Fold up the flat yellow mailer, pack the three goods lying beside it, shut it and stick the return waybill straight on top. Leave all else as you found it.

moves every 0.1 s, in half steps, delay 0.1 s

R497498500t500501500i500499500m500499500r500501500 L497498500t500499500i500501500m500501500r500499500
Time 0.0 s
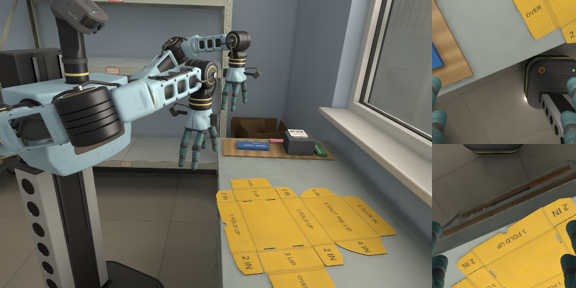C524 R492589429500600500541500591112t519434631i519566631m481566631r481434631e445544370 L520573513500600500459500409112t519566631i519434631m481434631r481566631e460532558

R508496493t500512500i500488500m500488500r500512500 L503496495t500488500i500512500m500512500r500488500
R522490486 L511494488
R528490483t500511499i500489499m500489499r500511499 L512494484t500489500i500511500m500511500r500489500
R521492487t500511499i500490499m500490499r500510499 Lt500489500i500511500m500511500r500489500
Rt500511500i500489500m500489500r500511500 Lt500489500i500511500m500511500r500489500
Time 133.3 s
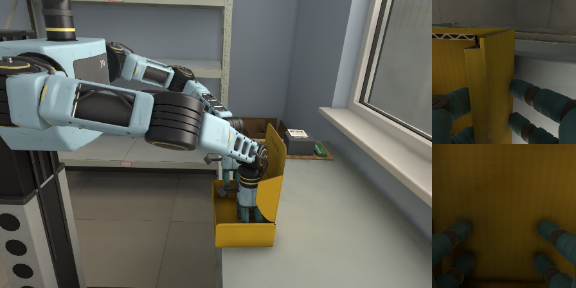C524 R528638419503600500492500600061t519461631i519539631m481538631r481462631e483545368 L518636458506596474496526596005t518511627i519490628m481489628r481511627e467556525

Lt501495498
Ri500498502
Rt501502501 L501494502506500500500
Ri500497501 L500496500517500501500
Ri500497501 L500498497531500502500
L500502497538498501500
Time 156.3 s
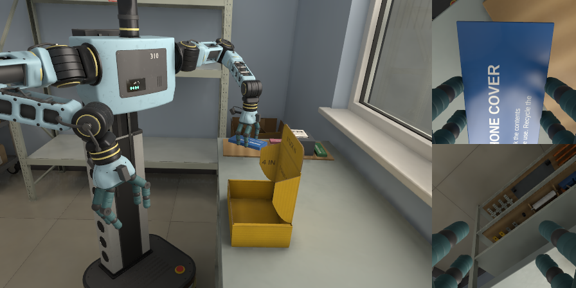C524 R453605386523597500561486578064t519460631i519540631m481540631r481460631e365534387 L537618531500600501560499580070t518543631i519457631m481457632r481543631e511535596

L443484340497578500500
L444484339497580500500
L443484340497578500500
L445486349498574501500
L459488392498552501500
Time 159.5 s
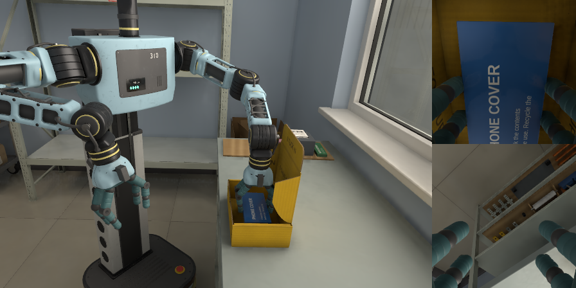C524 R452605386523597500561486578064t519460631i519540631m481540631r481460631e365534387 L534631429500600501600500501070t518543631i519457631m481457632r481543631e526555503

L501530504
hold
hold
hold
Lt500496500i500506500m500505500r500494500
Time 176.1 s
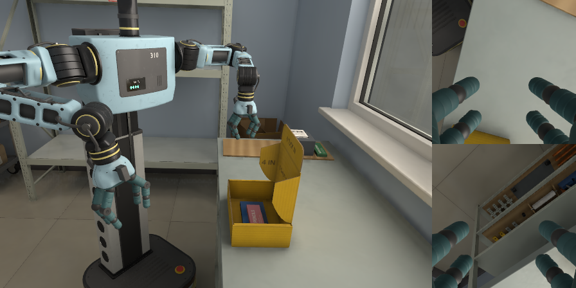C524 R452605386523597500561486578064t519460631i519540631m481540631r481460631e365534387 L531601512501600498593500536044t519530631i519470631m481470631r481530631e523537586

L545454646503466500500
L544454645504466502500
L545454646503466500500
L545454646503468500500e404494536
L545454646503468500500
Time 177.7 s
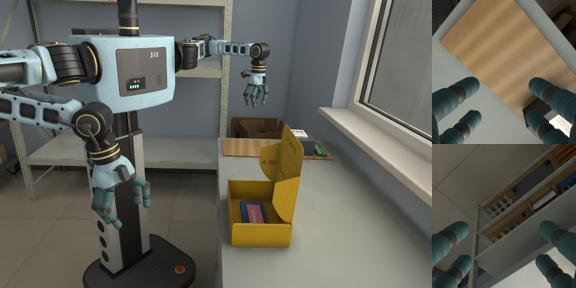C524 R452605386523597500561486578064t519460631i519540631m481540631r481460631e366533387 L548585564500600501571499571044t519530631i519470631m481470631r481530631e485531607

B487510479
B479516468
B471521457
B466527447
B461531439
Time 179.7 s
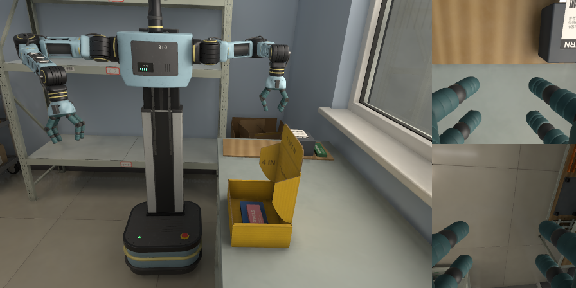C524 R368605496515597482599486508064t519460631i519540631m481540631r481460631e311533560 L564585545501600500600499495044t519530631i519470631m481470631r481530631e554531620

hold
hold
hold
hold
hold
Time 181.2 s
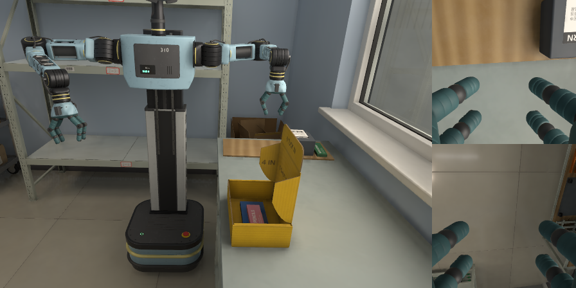C524 R367610501515597482599486504064t519460631i519540631m481540631r481460631e312537568 L564589544501600501600499492044t519530631i519470631m481470631r481530631e556535619

R498552501e502550499 L498552501e500550500
R500548503e500548500 L500548503e500548500
R500546503e500546500 L500544503e500548500
R500544503e500546500 L500544503e500546500
R498544501e500546500 L498544501e500546500
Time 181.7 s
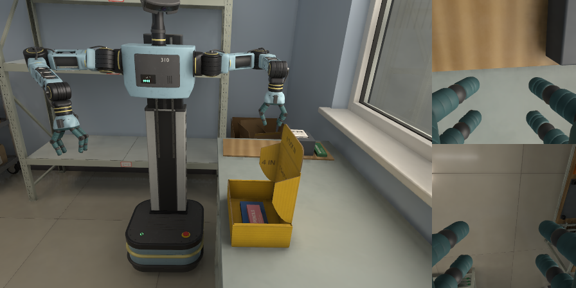C524 R367621501515597482599486504064t519460631i519540631m481540631r481460631e312548568 L564601544501600501600499492044t519530631i519470631m481470631r481530631e556545620

R498540501e498546501 L498542501e500546500
R498530501e500542503 L498530501e500544500
hold
hold
hold
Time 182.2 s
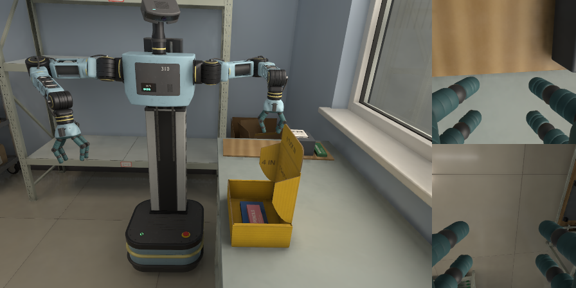C524 R367629501514597482599486504064t519460631i519540631m481540631r481460631e312557568 L564608544501600501600499492044t519530631i519470631m481470631r481530631e556554620

hold
L547500520
L594502538
L632504554
R501498502 L645504559e494502511
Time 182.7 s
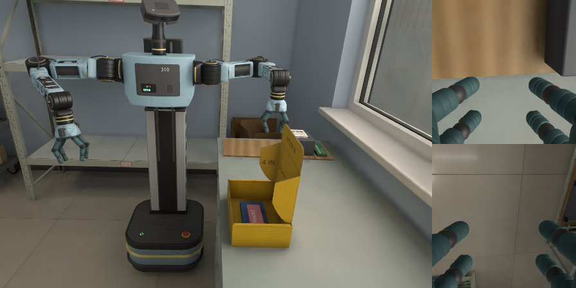C524 R366629501515597482599486504064t519460631i519540631m481540631r481460631e312557568 L570608546500600501600500491045t519530631i519470631m481470631r481530631e556554621

L646504561e500504500
L645504559500502500500e506506489
L645504559e516504473
L643504558e519506464
L635510552
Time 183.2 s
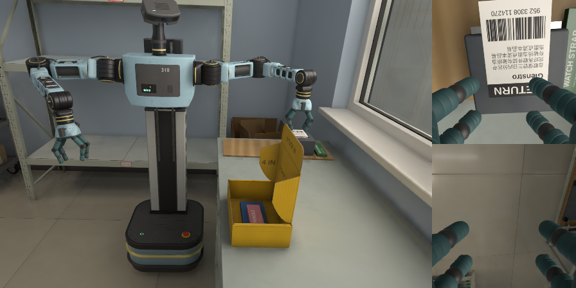C524 R367629501515597482599486504064t519460631i519540631m481540631r481460631e312557568 L600609558499600500600501491045t519530631i519470631m481470631r481530631e556554620

L622516542
L603526527
L584532514
L553526506
hold
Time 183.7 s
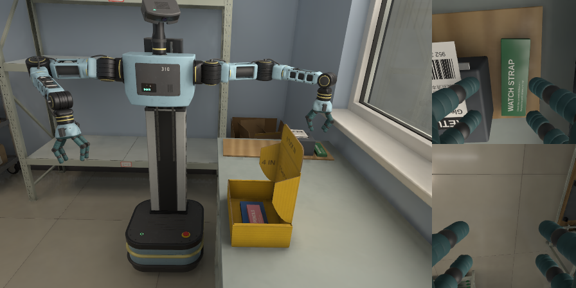C524 R367629501515597482599486504064t519460631i519540631m481540631r481460631e312556568 L625614566498600500600502491045t519530631i519470631m481470631r481531631e562556607

L507502502
hold
L498498501499500498500
L498498501
L503510503
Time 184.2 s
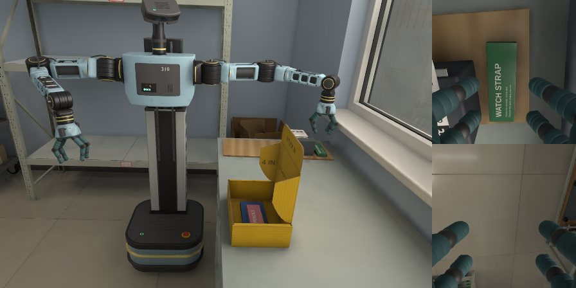C524 R367629501514597482599486504064t519460631i519540631m481540631r481460631e312556568 L628615566500600501600500491045t519530631i519470631m481470631r481531631e563556604

L511530506500498500500
L517546507
L520554504
L521558503t500502500
L524562503t500504500
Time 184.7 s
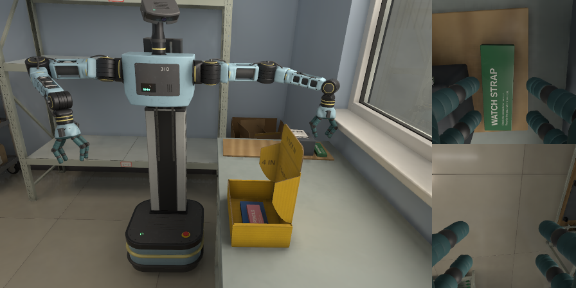C524 R366629501515597482599486504064t519460631i519540631m481540631r481460631e312556568 L630621566500600500600500491042t519528631i519470631m481470631r481531631e563557602

L523554502t500506500
L513530499t500504501
hold
Lt500500501
Lt500498500
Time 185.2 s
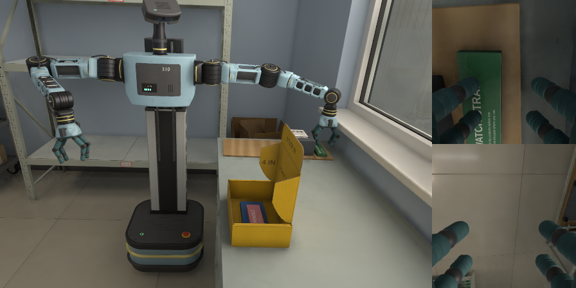C524 R367629501514597482599486504064t519460631i519540631m481540631r481460631e312556568 L634631566500600500600500491047t519533631i519470631m481470631r481531631e565559596

hold
hold
hold
L497498503
hold
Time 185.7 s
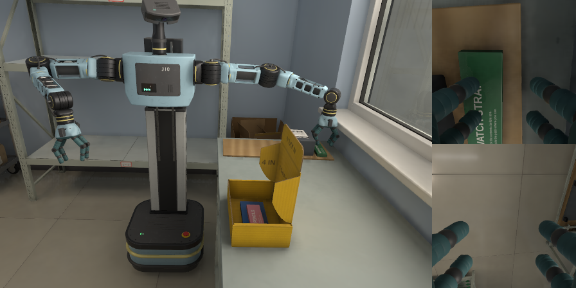C524 R367629501514597482599486504064t519460631i519540631m481540631r481460631e312556568 L633630566500600500600500491046t519531631i519470631m481470631r481531631e565559595

L497498503
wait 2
Lt500506499i500494500m500494500r500506500
L497500503t500517499i500482500m500482500r500518500
L497502503t500523500i500476500m500476500r500524500
L497504503
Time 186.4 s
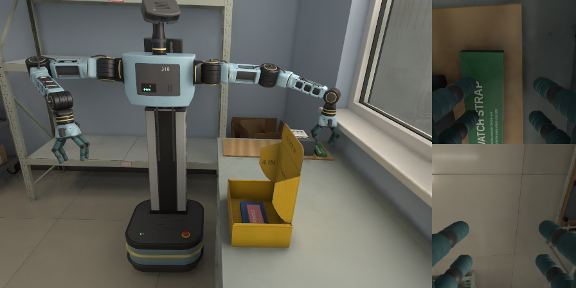C524 R367629501514597482599486504064t519460631i519540631m481540631r481460631e312556568 L633630566500600500600500491058t519538631i519464631m481464631r481536631e564559596

L498512501i500489500
L498520501
L498528501
L498528501
L498520501m500499500
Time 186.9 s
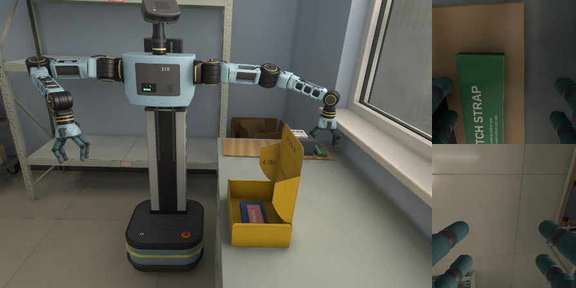C524 R367629501514597482599486504064t519460631i519540631m481540631r481460631e312556568 L633634566500600500600500491094t519555631i519445631m481445631r481555631e565560595

hold
hold
hold
Lt500495500i500506500m500506500r500494500
Lt500488500i500512500m500512500r500488500
Li500512500m500512500r500488500
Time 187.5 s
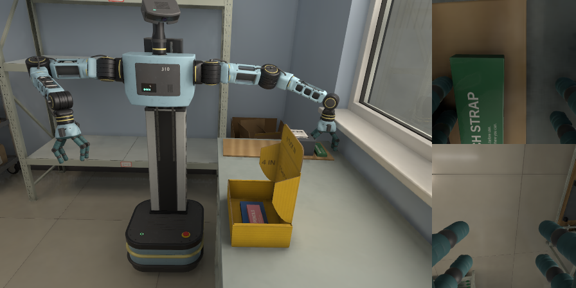C524 R367629501514597482599486504064t519460631i519540631m481540631r481460631e312556568 L633636566500600500600500491093t519554631i519445631m481445631r481554631e565560593

Lt500489500i500512500m500512500r500488500
Lt500489500i500512500m500512500r500488500
Lt500488500i500512500m500512500r500488500
Lt500488500i500512500m500512500r500488500
Lt500488500i500512500m500512500r500488500
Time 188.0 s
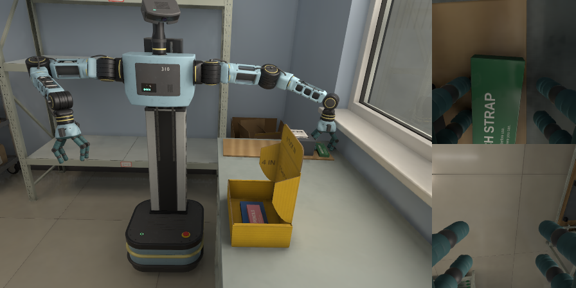C524 R367629501514597482599486504064t519460631i519540631m481540631r481460631e312556568 L633636566500600500600500491056t519535631i519464631m481463631r481536631e565560594

Lt500495500i500507500m500511500r500495500
Lt500500499i500500499m500500499r500495500
Lt500496499i500504499m500504499r500497499
Lt500492498i500509498m500508498r500492498
Lt500489498i500515497m500515497r500488497
Li500516497m500516497r500487497
hold
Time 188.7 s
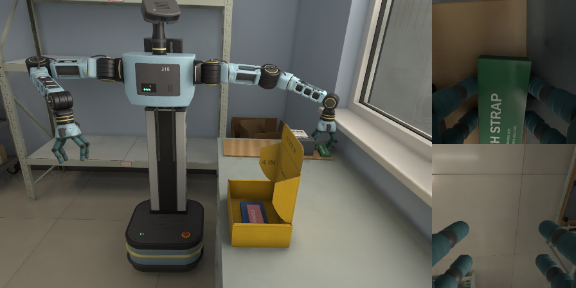C524 R367629501514597482599486504064t519460631i519540631m481540631r481460631e312556568 L633636566500600500600500491040t519527631i519471631m481470631r481526631e565560594

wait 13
R498490501 L498482501
R498480501 L497464503
R497474503 L491446502
R497472503 L484434503
R497472503 L477420504
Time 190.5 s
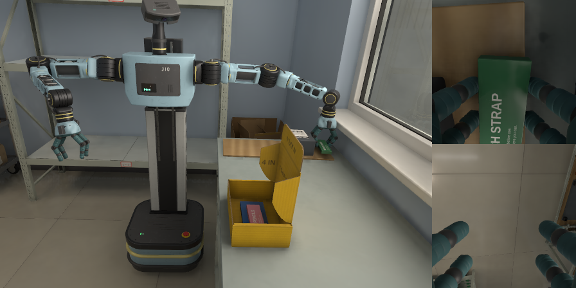C524 R367626501514597482599486504064t519460631i519540631m481540631r481460631e311556568 L633631566500600500600500491039t519527631i519472631m481470631r481526631e564559596

R498470501 L470412505
R498472501 L457408506
R498472501 L440410507e475488572
R498472501 L410430507
R498470501 L382454502498504501500
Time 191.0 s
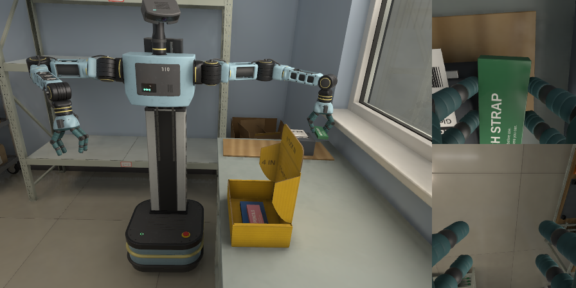C524 R367620501514597482599486504064t519460631i519540631m481540631r481460631e311556570 L624613567501600500600499491039t519527631i519471631m481470631r481526631e561555608

R497470503 L362478485498510501500
R498470501 L353492469500518503500
R498472501 L350500453500524503500
R500472500 L350504447501528504500
R498472501 L351506445501528504500e489506518
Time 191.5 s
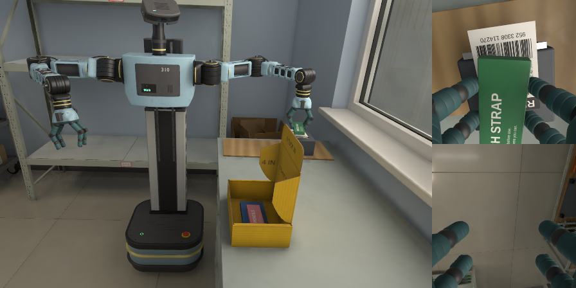C524 R367614501514597482599486504064t519460631i519540631m481540631r481460631e311556570 L597609562502600500598498481039t519527631i519471631m481470631r481526631e553554624

R498472501 L351508445500528503500
R498472501 L351508445498528504500
R498472501 L351508445498530504500
R500472500 L351506445500530506500e521504469
R498472501501500502500 L359506448500528503500e527508458
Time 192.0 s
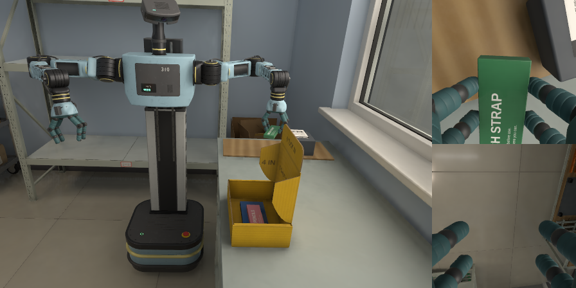C524 R367608501514597482599486504064t519460631i519540631m481540631r481460631e311555571 L566611550502600500592498462039t519527631i519471631m481470631r481526631e552554626

R500480500 L399504463500520503500e522510465
L445502482e513504478
Le503498492
hold
L498500501500500503500
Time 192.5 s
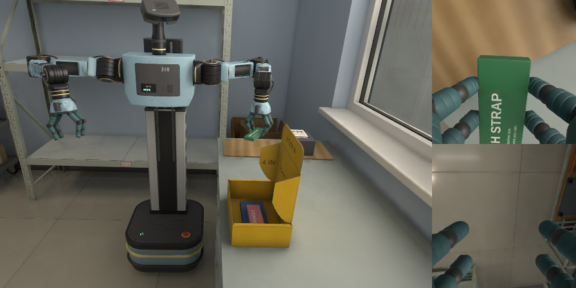C524 R367605501514598483599487504064t519460631i519540631m481540631r481460631e311554570 L551611544501600500588499452039t519527631i519471631m481470631r481526631e556554620

L498500501
hold
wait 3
R501500502
hold
hold
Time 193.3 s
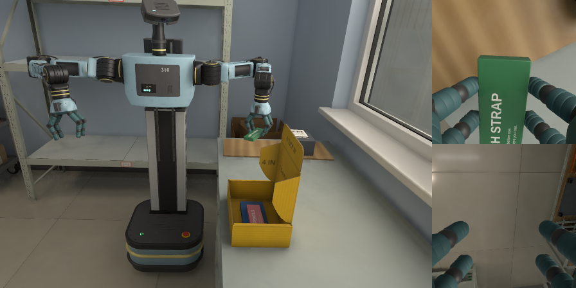C524 R367605501514598483599487504064t519460631i519540631m481540631r481460631e311555570 L550611544500600500588500452039t519527631i519471631m481470631r481526631e556554620

hold
hold
B503497505
B509493513
B517488524
L497500497 B524483533
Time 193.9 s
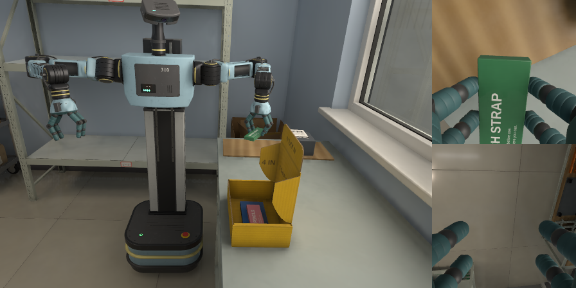C524 R368604498514598483599487506064t519460631i519540631m481540631r481460631e311554566 L550611545500600500589500454039t519527631i519471631m481470631r481526631e555554620

B531478543
R496502495 L497500497 B537474551
B543470559
B548467566
B553465572
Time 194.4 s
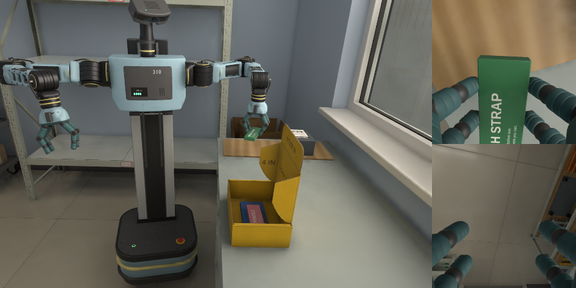C524 R375605468517598486596487523064t519460631i519540631m481540631r481460631e307554530 L547612546500600500595500470039t519527631i519471631m481470631r481526631e540554622

B557463577
B560461581
B562460584
B563459585
B563459586
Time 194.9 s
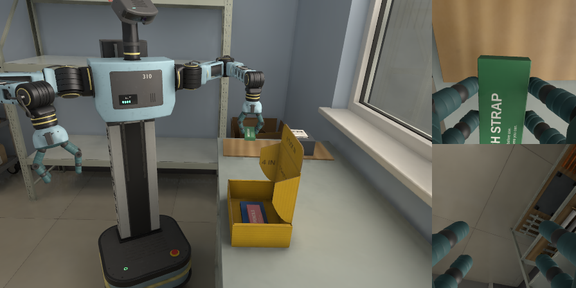C524 R398605424520598491586487550064t519460631i519540631m481540631r481460631e316554466 L541611547500600500600500498039t519527631i519471631m481470631r481526631e514554618

B562460585
B561461582
B558462579
B555464575
B550466569
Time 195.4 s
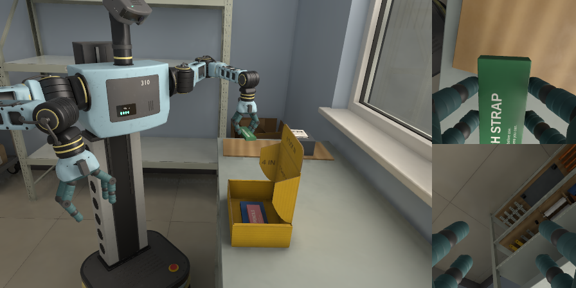C524 R435605387522598498568487572064t519460631i519540631m481540631r481460631e343554403 L535611547500600500596500527039t519527631i519471631m481470631r481526631e488554607

B545469562
B539473554
B534477546
B527481538
B520485529
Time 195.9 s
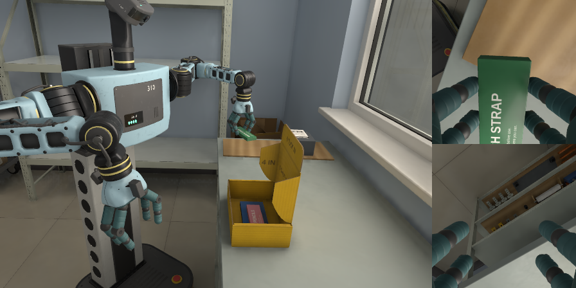C524 R465605369522598502552487584064t519460631i519540631m481540631r481460631e374555365 L532611546500600500589500546039t519527631i519471631m481470631r481526631e472554594

B512490518
B506496508
hold
hold
hold
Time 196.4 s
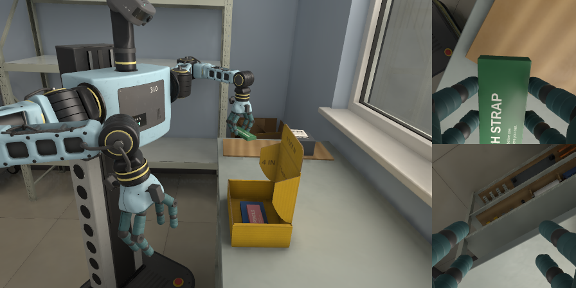C524 R472605367522598503548487587064t519460631i519540631m481540631r481460631e384555355 L531611546500600500587500550039t519527631i519471631m481470631r481526631e468554590

hold
hold
hold
hold
L490500453500510500500
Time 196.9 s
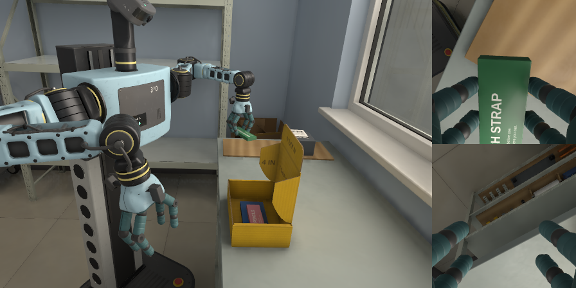C524 R472605367522598503548487587064t519460631i519540631m481540631r481460631e384554355 L531612546500600500587500550039t519527631i519471631m481470631r481526631e469554591

L482502404500518500500
L475504362500526500500
L473506351500528500500
L473506348497528500500
L473504351497528500500
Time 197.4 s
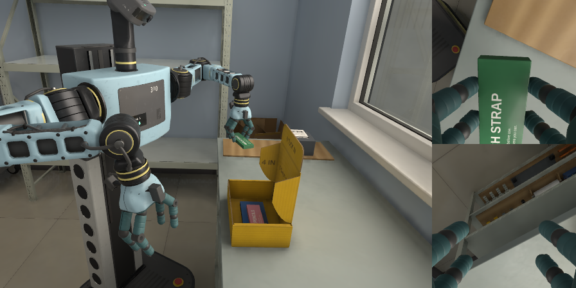C524 R472605367522598503548487587064t519460631i519540631m481540631r481460631e384554355 L527612524500600501593500537039t519527631i519471631m481470631r481526631e483554589

L473504351497528500500
L473504351497528500500
L473504348497528500500e643524378
L473504356497526500500e622516372
L480502398499520498500e582508402
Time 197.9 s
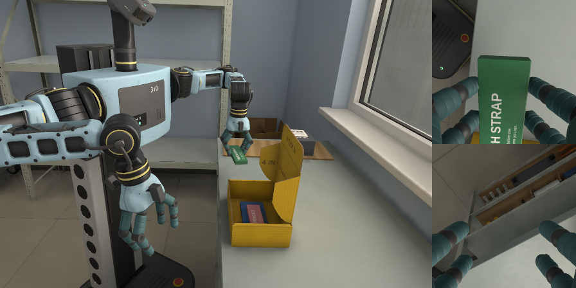C524 R472605367522598503548487587064t519460631i519540631m481540631r481460631e384554355 L522614493500600501598500518039t519527631i519471631m481470631r481526631e514559572

L487500445
hold
hold
hold
hold
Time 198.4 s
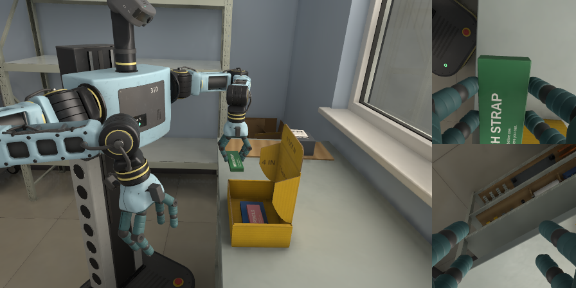C524 R472605367522598503548487587064t519460631i519540631m481540631r481460631e384555355 L520614483500600500599500511039t519527631i519471631m481470631r481526631e525560559

hold
hold
L500498503i500516496m500514497
hold
hold
hold
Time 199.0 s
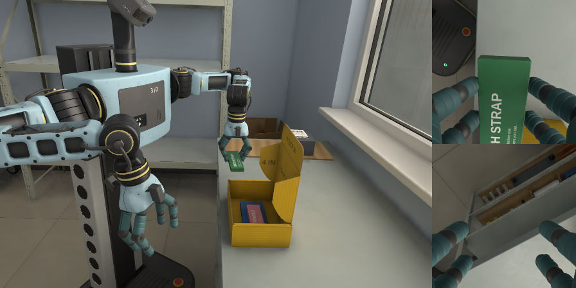C524 R472605367522598503548487587064t519460631i519540631m481540631r481460631e384555355 L521614483500600500599500511039t519527631i519471631m481470631r481526631e525560559

L501502449500504500500
L501504398500508500500
L503504354500510500500
L502504341500510500500
L499504341497510500500
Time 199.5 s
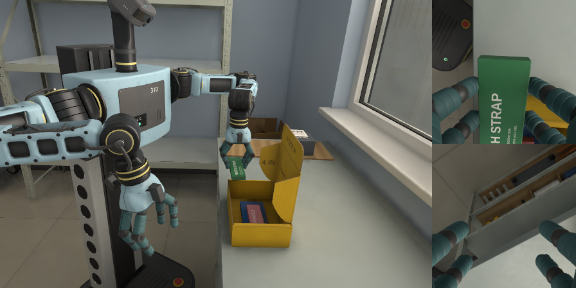C524 R472605367522598503548487587064t519460631i519540631m481540631r481460631e384555355 L522614467500600501600500507039t519527631i519471631m481470631r481526631e531562546

L502504347497510500500
L523506366496508498500
L546512388497506500500
L563522414
L564536436e490508440
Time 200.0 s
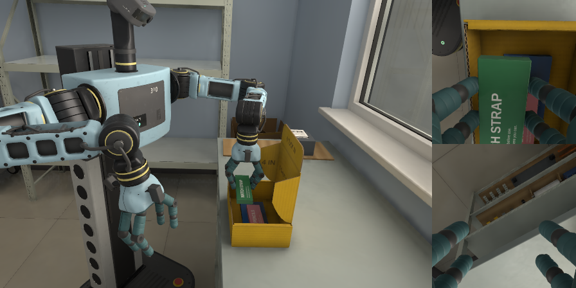C524 R472605366522598503548487587064t519460631i519540631m481540631r481460631e384555355 L525616440499600501600501501039t519527631i519471631m481470631r481526631e535564515

L547552462
L528564483497500497500
L511564498
L504550502
L500530503
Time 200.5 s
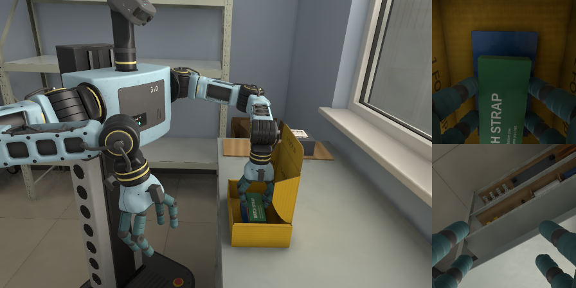C524 R472605366522598503548487587064t519460631i519540631m481540631r481460631e384554355 L534628431499600501600501501039t519527631i519471631m481470631r481526631e533567507

hold
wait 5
L498498504
hold
hold
hold
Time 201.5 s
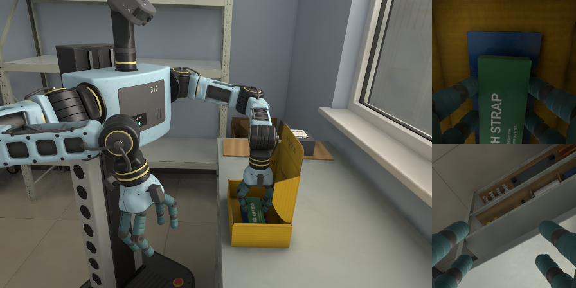C524 R472605366522598503548487587064t519460631i519540631m481540631r481460631e384554355 L534630431500600500600500501039t519527631i519471631m481470631r481526631e533569508

Rt500505500i500495500m500495500r500505500 L500500503t500493499i500512497m500511498r500491498
Lt500498499i500504499m500504499r500497499
Rt500505500m500495500r500505500 L500502503t500501500i500499500m500499500r500501500
R504500505502498499500t500505500i500495500m500495500r500505500 L500498503t500503500i500497500m500497500r500503500
R529506518510490499500i500495500m500495500r500505500 L500482503t500505500i500495500m500495500r500505500
R560514532521482500500t500505500i500492499m500493499r500507499 L495460504t500504500r500504500
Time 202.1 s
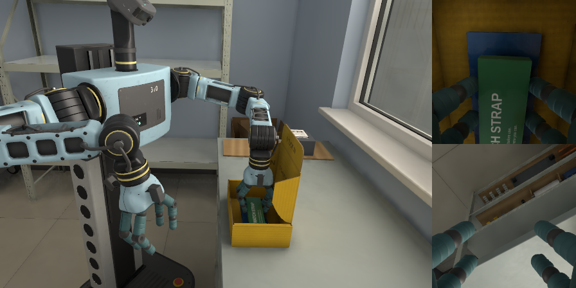C524 R472605366522597503548486587053t519466631i519535631m481535631r481465631e384554355 L534631431500600500600500501044t519529631i519470631m481468631r481528631e533569508

R583520544528474502500t500501500i500498500m500498500r500502500 L484434512t500503500i500498500m500499500r500504500
R593522549530472501500 L466420527m500501500
R593522549531470499500i500501500 L438426554r500502500e511466546
R593522552533470498500 L419442584500498500500
R592522550533470498500 L429464623500496500500
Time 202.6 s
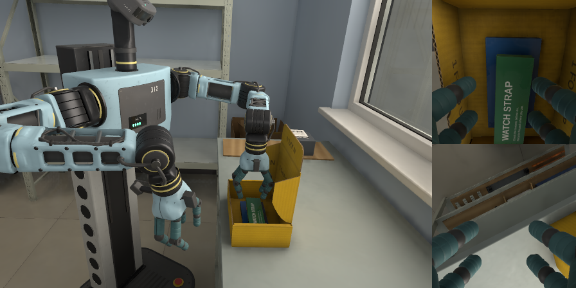C524 R488609374518595524533471590046t519469631i519531631m481531631r481469631e401550352 L529618435500600499600500501051t519533631i519466631m481466631r481533631e535564512

R594522550533470498500e620510510 L451476651501492502500
R596524549533470498500e622518518 L474480668503490500500
R597524551533470498500 L486470661503490497500
R596524549533472498500 L497440590504494489500
R593524549533472498500 L507406508504498478500
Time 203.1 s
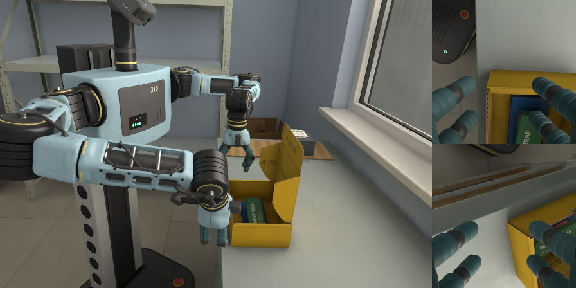C524 R507614385510586549514450585046t519469631i519531631m481531631r481469631e426552354 L520612463502600499600498506051t519533631i519466631m481466631r481533631e533561539

R582532542528476499500 L522384441505502469500e519440412
R567540534524480497500 L535378409504504465500e514414392
R541548523514488498500 L544378401503504460500e500392394
R519548515507494496500 L549380404501504459500e483378401
R504542507 L557384405500504457500e471386409
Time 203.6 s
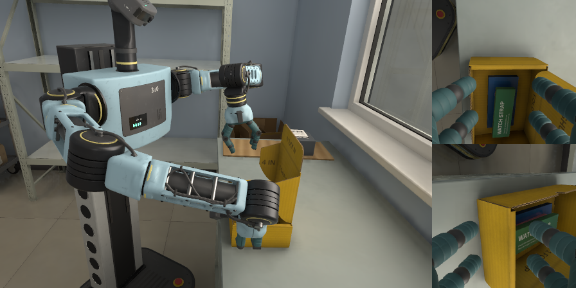C524 R524621393500575566500434575046t519469631i519531631m481531631r481469631e448563365 L525590456522598501597478505051t519533631i519466631m481466631r481533631e535548528

R498534501 L569392405502506456500e466408415
R498528501 L584402405500506455500
R498524501 L591416413500506455500
L569444439499504466500
R498516501i500496500m500496500 L539472469
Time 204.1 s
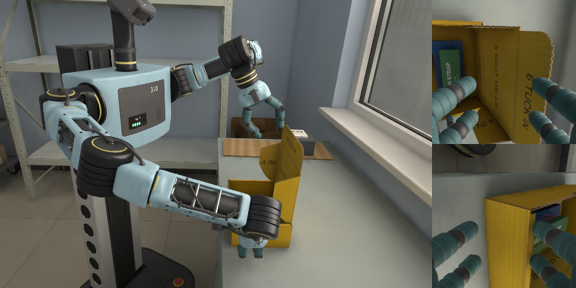C524 R524627394500574567499433574050t519469631i519535631m481534631r481469631e451567367 L541568436550587501587450501051t519533631i519467631m481466631r481533631e528529510

Ri500493500m500494500
Ri500491500m500492500
Ri500489500m500490499
Ri500488500m500489499
Ri500487500m500488499
